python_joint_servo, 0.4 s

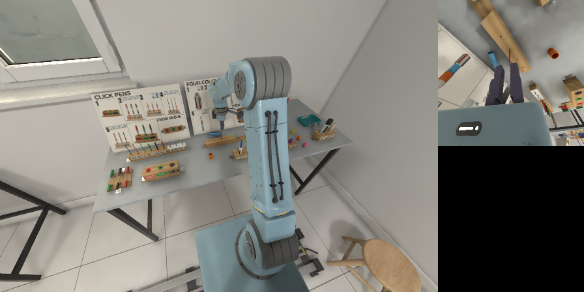R joints 4 29 4 95 -26 68 -83, 573 -19 127, -4 -7 -100, -93 37 1, 12. Torso joints 383. Camera 17 162 610, 65 -19 -73, -28 -96 0
arm.servo_j([0.065, 0.509, 0.075, 1.662, -0.448, 1.187, -1.453])
arm.gripper.move(0.012)
torso.move(0.383)

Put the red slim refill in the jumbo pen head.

arm.servo_j([0.058, 0.511, 0.070, 1.667, -0.442, 1.169, -1.423])
